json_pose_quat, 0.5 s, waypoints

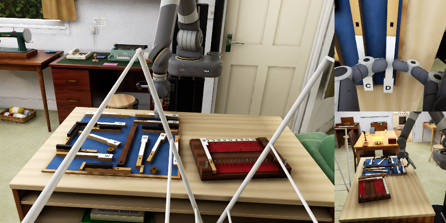R 423 -136 35, -5 0 -100, -100 2 5, 8, tips 0 -17 158, 30 111 168, 0 14 160, -30 111 168. Base. Camera 1553 -66 570, -91 -3 -42, -4 100 3
{"arm": {"position": [0.423, -0.136, 0.035], "rotation": [0.020, 0.700, -0.714, -0.018], "gripper": 0.008, "thumb": [0.000, -0.017, 0.158], "index": [0.030, 0.111, 0.168], "middle": [0.000, 0.014, 0.160], "ring": [-0.030, 0.111, 0.168]}, "base": [0.000, 0.000, 0.000]}

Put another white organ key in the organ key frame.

{"arm": {"position": [0.423, -0.136, 0.065], "gripper": 0.000, "thumb": [0.000, -0.011, 0.155], "index": [0.030, 0.098, 0.175], "middle": [0.000, 0.005, 0.155], "ring": [-0.030, 0.098, 0.175]}}
